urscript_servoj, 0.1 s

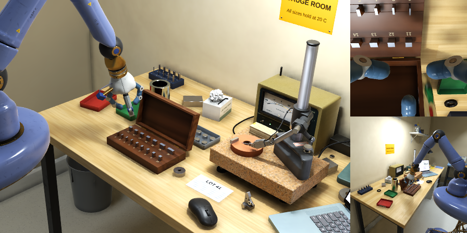R joints 1 35 -3 118 10 11 -72, 533 -23 117, 28 -1 -96, 49 86 14, 45, tips 0 -31 134, 27 15 134, -26 15 134. Torso joints 572. Base. Camera -475 -1191 942, 64 60 -48, 70 -71 3
servoj([0.0156, 0.6058, -0.0457, 2.0559, 0.1778, 0.1987, -1.2497])
rq_move(174)
set_thumb([0.000, -0.031, 0.134])
set_index([0.027, 0.015, 0.134])
set_middle([-0.026, 0.015, 0.134])
set_torso([0.572])
set_base([0.000, 0.000, 0.0000])

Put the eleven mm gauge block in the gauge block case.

servoj([-0.0253, 0.5865, -0.1297, 1.8996, 0.1339, 0.6104, -1.2284])
rq_move(117)
set_thumb([0.000, -0.048, 0.146])
set_index([0.043, 0.024, 0.146])
set_middle([-0.042, 0.024, 0.146])
